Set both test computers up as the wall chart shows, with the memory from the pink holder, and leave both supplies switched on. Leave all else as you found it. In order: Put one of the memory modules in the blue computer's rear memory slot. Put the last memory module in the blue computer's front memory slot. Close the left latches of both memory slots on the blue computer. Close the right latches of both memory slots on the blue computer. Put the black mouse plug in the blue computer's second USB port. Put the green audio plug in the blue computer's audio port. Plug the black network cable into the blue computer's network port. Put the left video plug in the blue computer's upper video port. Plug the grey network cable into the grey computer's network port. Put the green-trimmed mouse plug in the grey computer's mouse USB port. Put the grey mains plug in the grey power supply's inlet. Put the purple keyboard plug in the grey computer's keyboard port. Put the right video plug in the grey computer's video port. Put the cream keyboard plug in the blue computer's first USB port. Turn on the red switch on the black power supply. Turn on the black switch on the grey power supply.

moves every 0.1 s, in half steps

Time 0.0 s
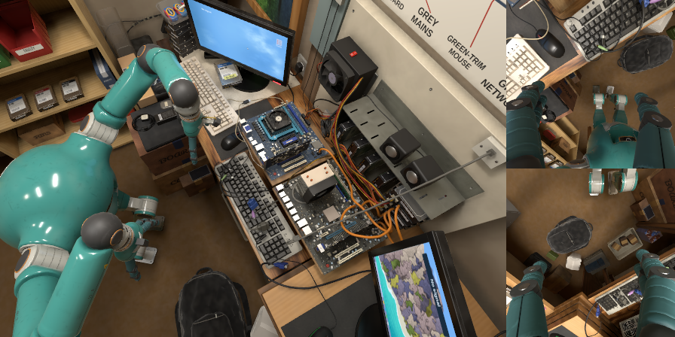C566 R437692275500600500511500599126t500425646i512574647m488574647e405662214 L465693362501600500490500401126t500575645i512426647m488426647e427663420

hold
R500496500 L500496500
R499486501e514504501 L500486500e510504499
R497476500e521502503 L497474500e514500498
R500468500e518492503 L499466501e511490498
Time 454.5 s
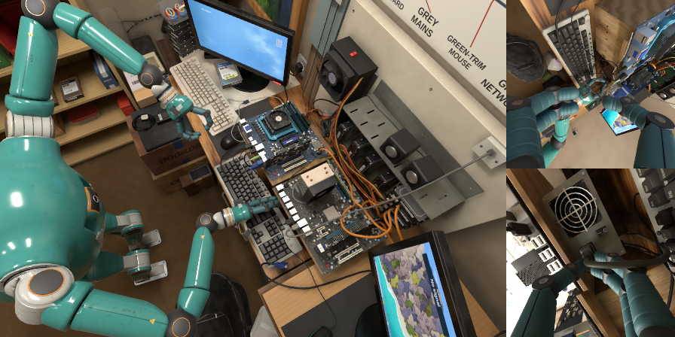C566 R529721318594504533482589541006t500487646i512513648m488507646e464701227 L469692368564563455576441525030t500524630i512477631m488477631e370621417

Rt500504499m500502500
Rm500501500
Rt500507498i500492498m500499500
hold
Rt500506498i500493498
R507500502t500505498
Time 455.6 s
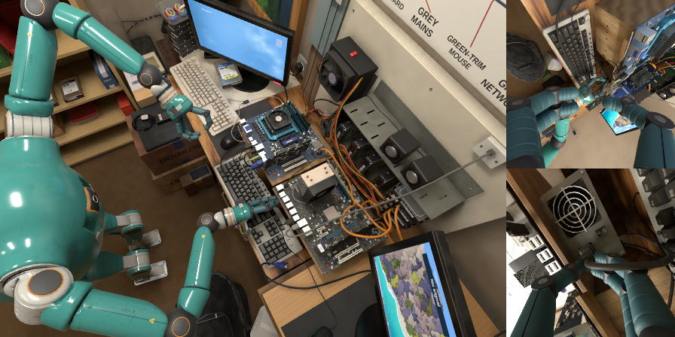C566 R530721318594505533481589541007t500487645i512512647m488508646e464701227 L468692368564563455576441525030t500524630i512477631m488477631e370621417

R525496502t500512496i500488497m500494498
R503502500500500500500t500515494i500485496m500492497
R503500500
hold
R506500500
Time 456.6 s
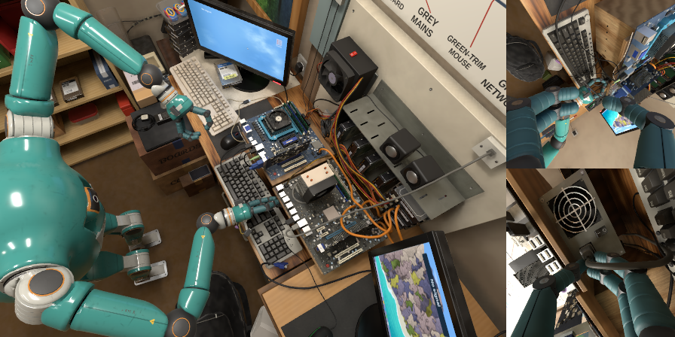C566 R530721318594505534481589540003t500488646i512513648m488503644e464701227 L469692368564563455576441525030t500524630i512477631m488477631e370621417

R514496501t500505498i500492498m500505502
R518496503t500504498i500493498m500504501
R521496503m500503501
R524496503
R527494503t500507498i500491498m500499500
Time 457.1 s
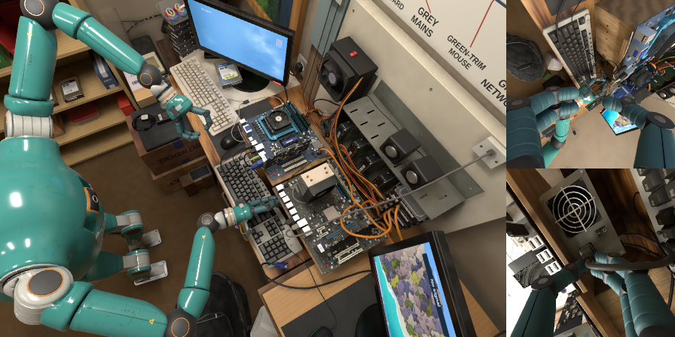C566 R530721318594506534480589541006t500487645i512513647m488507646e464701227 L468692368564563455576441525030t500524630i512477631m488477631e370621417

R530494503t500511496i500488497m500495498
R534494505t500516493i500484495m500492496
R537494505t500516493i500483495m500492496
R539494505
R504504502500500500500t500518492i500480494m500495498
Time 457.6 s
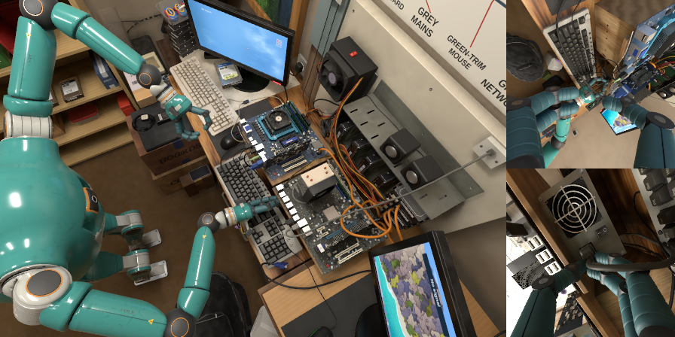C566 R530721318594506534479589540002t500489644i512514646m488502643e464701227 L468692368564563455576440525030t500524630i512477631m488477631e370621417

hold
hold
hold
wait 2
R507504502t500513494i500485495m500500499
R503502500t500511496i500487496m500502501
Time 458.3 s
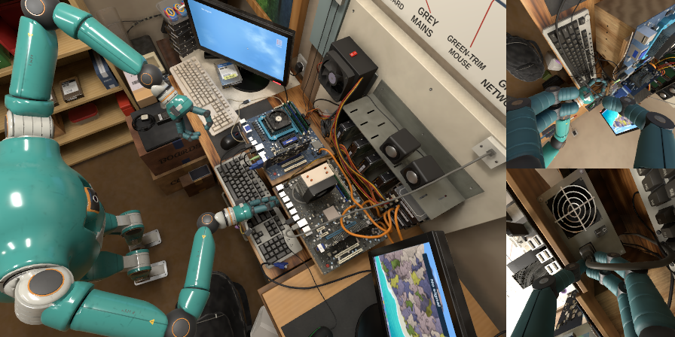C566 R530721318594506534479589540001t500488645i512513647m488500643e464701227 L469692368564563455576441525030t500524630i512477631m488477631e370621417

R500500497t500509496i500488496m500503501
R497500497t500508497i500489497
Rt500507497i500490497m500503501
Rm500503501
Rt500505498i500491497m500503501
Rm500503501
Rm500502501
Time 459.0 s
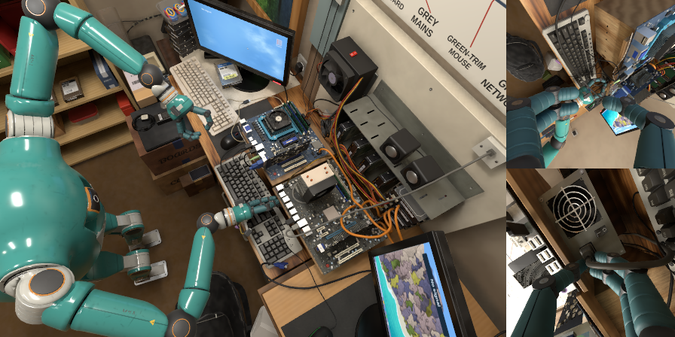C566 R530721318594506534479589540006t500487646i512513648m488507645e463701226 L469692368564563455576441525030t500524630i512477631m488477631e370621417

hold
Rt500504499i500493498m500501501
Rt500500499i500497498m500505501
R497500497t500495499i500503498m500509501
Rt500494500i500504499m500510501
Rt500494500i500504499
Rt500497500
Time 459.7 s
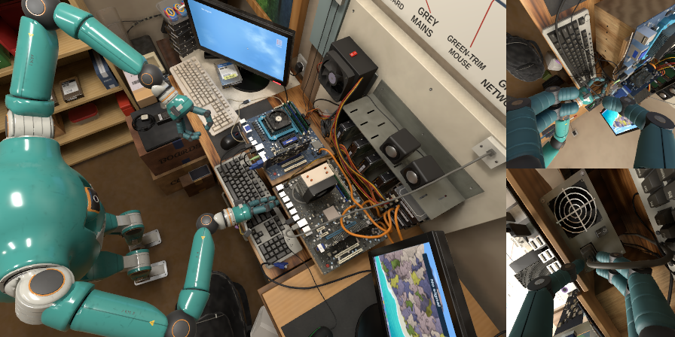C566 R530721318594506534480589541018t500482645i512517647m488516647e463701226 L469692368564563455576441525030t500524630i512477631m488477631e370621417

Ri500503500
Ri500502500
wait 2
R497500500
R492500499t500499501
R489500499
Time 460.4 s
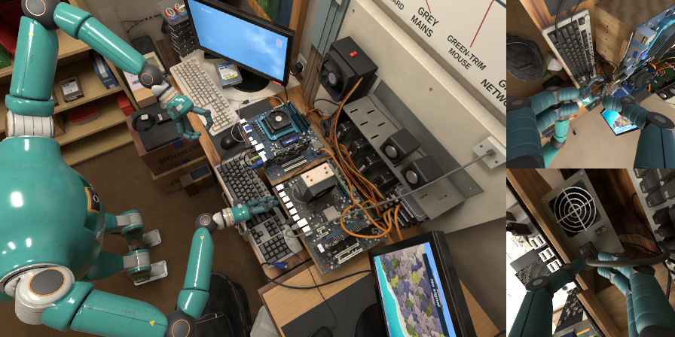C566 R529721318594506534480589541021t500481645i512519647m488518647e463701226 L469692368564563455576441525030t500524630i512477631m488477631e370621417

R489500499i500499500
R489500499
R490500498
R489500496
R489500496
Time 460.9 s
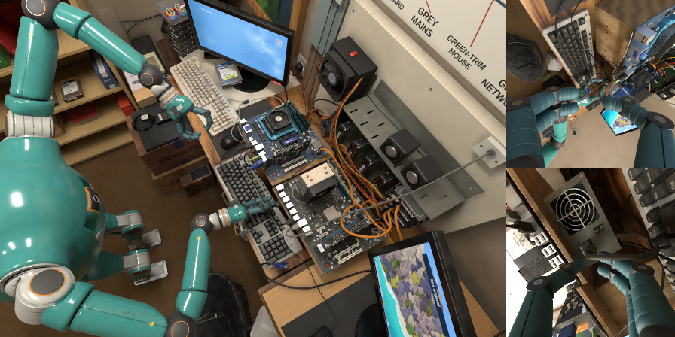C566 R526721317594506534480589540021t500480646i512518646m488518647e463702225 L469692368564563455576441525030t500524630i512477631m488477631e370621417

R490500498
R490500498
R489500496
R489500496
R489500496
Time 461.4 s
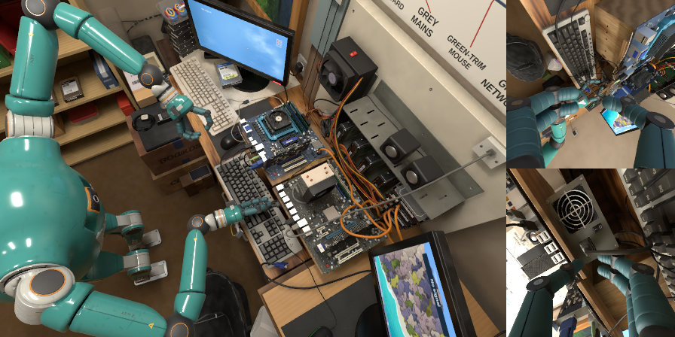C566 R522721316594506534480589541021t500480646i512518646m488518647e462702224 L469692368564563455576441525030t500524630i512477631m488477631e370621417

R489500496
R490500498
R493500498
hold
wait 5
R499500499
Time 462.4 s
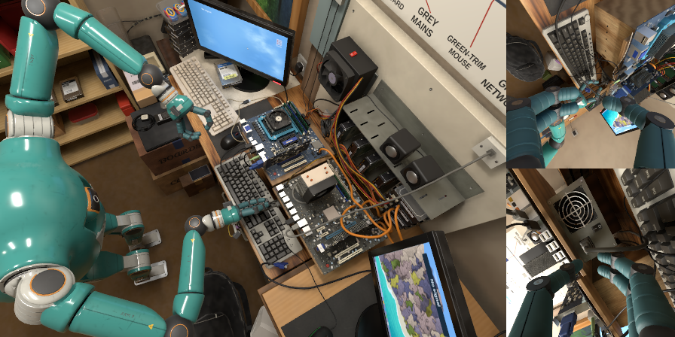C566 R520721316594506534480589541021t500480646i512518646m488518647e462703223 L469692368564563455576441525030t500524630i512477631m488477631e370621417

hold
hold
hold
R496500501
R492500499t500498499i500503500m500503500
R483502496497498500500
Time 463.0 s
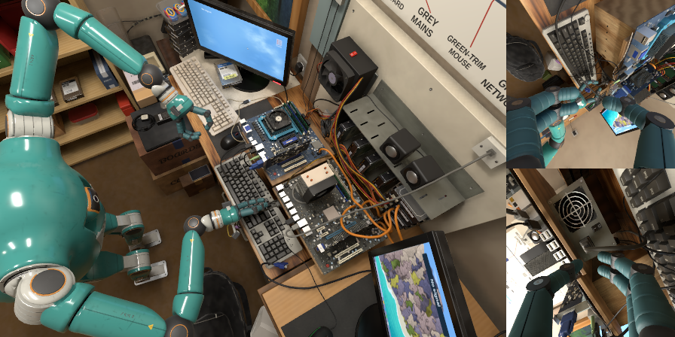C566 R519721316594506534479589541021t500480646i512519646m488518647e462703223 L469692368564563455576441525030t500524630i512477631m488477631e370621417

R475502493494498500500
R465506485486494496500t500499500e498484480
R459510478476488494500
R456510472464484492500
R454516466454480490500
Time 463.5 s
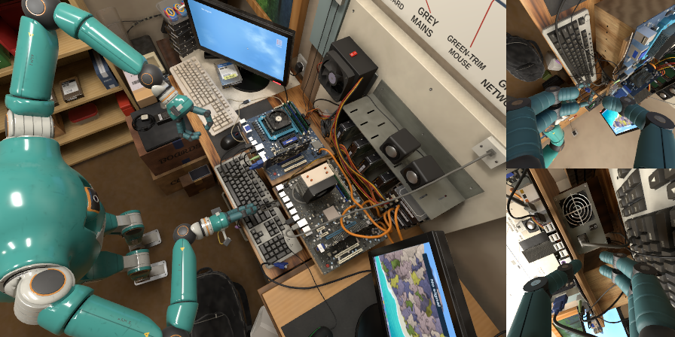C566 R510723311591510540480596521026t500478645i512521647m488521647e461698216 L469692368564563455576441525030t500524630i512477631m488477631e370621417

R451516463450476488500
R451518463450476488500
R455522465450474486500
R461530471451474484500
R468540475454472482500
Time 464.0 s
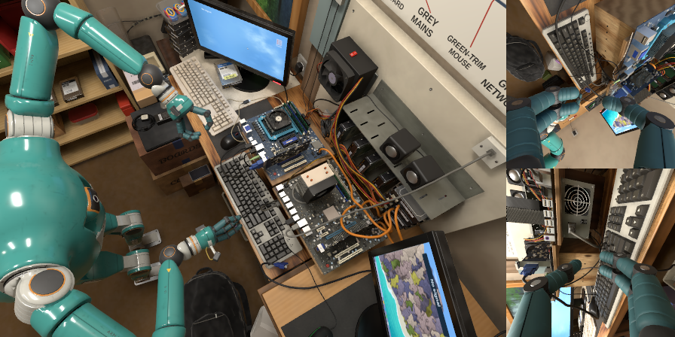C566 R497729302582522553494595471026t500478645i512521647m488521647e457687203 L469692368564563455576441525030t500524630i512477631m488477631e370621417

R474548480456468480500
R480554483456468480500
R483556483457468479500e495482488
R482558486457468479500
R485558489457466479500
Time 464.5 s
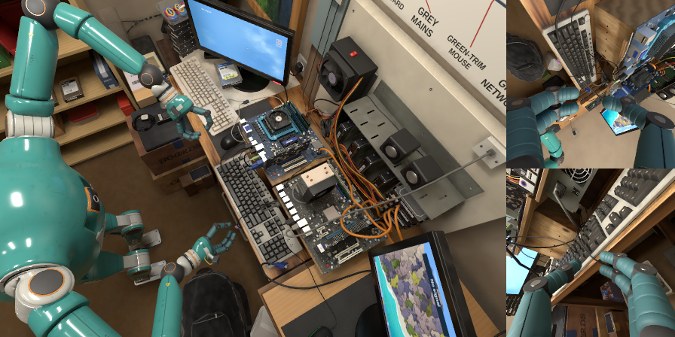C566 R490744298569532565525573437026t500478645i512521647m488521647e454683198 L469692368564563455576441525030t500524630i512477631m488477631e370621417

R491562492459464478500
R498568494460464476500
R503574500465464475500
R510576505468462475500
R511570506470464478500
